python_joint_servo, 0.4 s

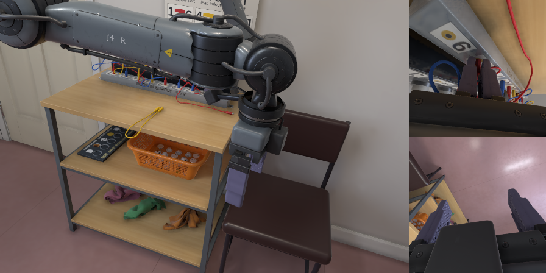R joints 19 -5 -16 71 2 -91 15, 523 -104 232, 0 0 -100, 0 -100 0, 94. L joints 30 44 -101 39 -55 -7 -117, 129 590 58, -52 28 -81, -51 -86 3, 10. Torso joints 695. Base. Camera 617 -514 564, -34 78 -52, 89 45 9
right.servo_j([0.327, -0.094, -0.275, 1.241, 0.032, -1.581, 0.258])
right.gripper.move(0.094)
left.servo_j([0.522, 0.774, -1.760, 0.689, -0.966, -0.114, -2.034])
left.gripper.move(0.010)
torso.move(0.695)
base.move(0.000, 0.000, 0.000)

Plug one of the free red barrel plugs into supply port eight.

right.servo_j([0.328, -0.094, -0.275, 1.243, 0.032, -1.583, 0.258])
left.servo_j([0.520, 0.777, -1.761, 0.690, -0.960, -0.112, -2.037])
left.gripper.move(0.023)
